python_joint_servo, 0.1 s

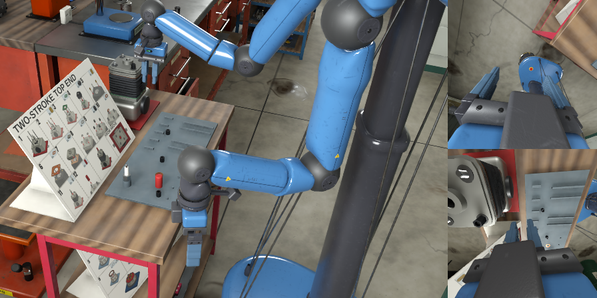R joints 12 21 94 0 -112 83, 548 -313 988, 4 -1 -100, -100 8 -4, 21. L joints 26 -7 120 0 -113 -16, 348 347 940, 0 0 -100, 17 -99 0, 94. Torso joints 775. Base. Camera 309 1145 1775, -1 -81 -58, -100 -4 8
right.servo_j([0.205, 0.364, 1.637, 0.001, -1.959, 1.443])
right.gripper.move(0.021)
left.servo_j([0.456, -0.126, 2.096, -0.002, -1.971, -0.285])
left.gripper.move(0.094)
torso.move(0.775)
base.move(0.000, 0.000, 0.000)

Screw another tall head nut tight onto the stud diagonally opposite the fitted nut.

right.servo_j([0.191, 0.322, 1.618, 0.000, -1.937, 1.037])
